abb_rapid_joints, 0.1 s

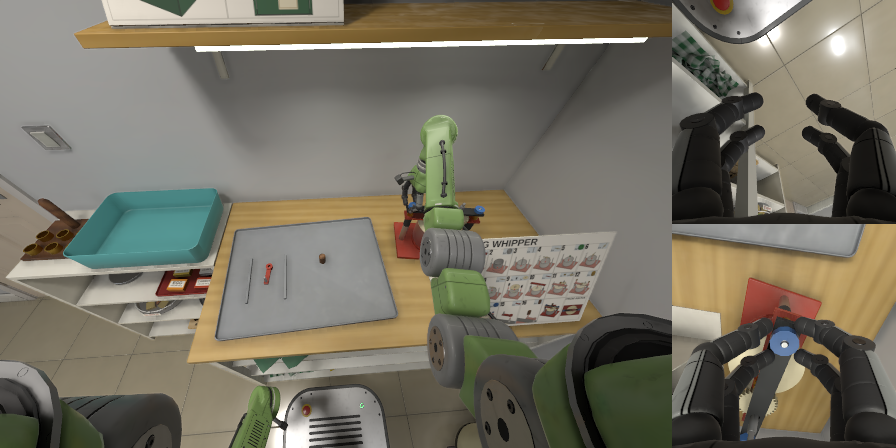R joints 10 33 47 33 60 -149 39, 632 -299 1066, 0 0 -100, 98 20 0, 20, tips 18 -18 146, 18 18 147, -18 18 147, -18 -18 147. L joints -2 -18 -12 72 146 57 147, 130 255 546, -9 24 -97, -83 51 21, 40, tips 18 28 147, 18 -28 147, -18 -28 147, -18 28 147. Torso joints 779. Base. Camera 110 -6 1621, 64 -4 -77, -7 -100 0
T_ROB_R: MoveAbsJ [10.3,33.2,47.0,33.1,60.5,-148.7,39.1], vmax, fine, tool0;
T_ROB_R: g_MoveTo 19.7;
T_ROB_R: Set_thumb [18.4,-17.6,146.4];
T_ROB_R: Set_index [18.4,18.1,146.6];
T_ROB_R: Set_middle [-18.4,18.0,146.8];
T_ROB_R: Set_ring [-18.4,-18.1,146.8];
T_ROB_L: MoveAbsJ [-1.9,-17.6,-12.4,71.7,146.5,57.4,147.1], vmax, fine, tool0;
T_ROB_L: g_MoveTo 39.9;
T_ROB_L: Set_thumb [18.4,28.1,146.7];
T_ROB_L: Set_index [18.4,-27.8,146.5];
T_ROB_L: Set_middle [-18.4,-27.8,146.5];
T_ROB_L: Set_ring [-18.4,27.7,146.5];
Set_torso [778.8];
Set_base [0.0,0.0,0.0];

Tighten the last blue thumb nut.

T_ROB_R: MoveAbsJ [10.3,33.2,46.1,34.1,61.0,-149.2,9.2], vmax, fine, tool0;
T_ROB_R: g_MoveTo 19.9;
T_ROB_R: Set_index [18.4,17.7,146.7];
T_ROB_R: Set_middle [-18.4,17.9,147.0];
T_ROB_R: Set_ring [-18.4,-18.8,146.9];
T_ROB_L: MoveAbsJ [-1.9,-17.4,-12.5,71.4,146.5,57.2,147.2], vmax, fine, tool0;
T_ROB_L: g_MoveTo 39.6;
T_ROB_L: Set_index [18.4,-27.6,146.7];
T_ROB_L: Set_middle [-18.4,-27.6,146.7];
T_ROB_L: Set_ring [-18.4,28.3,146.7];
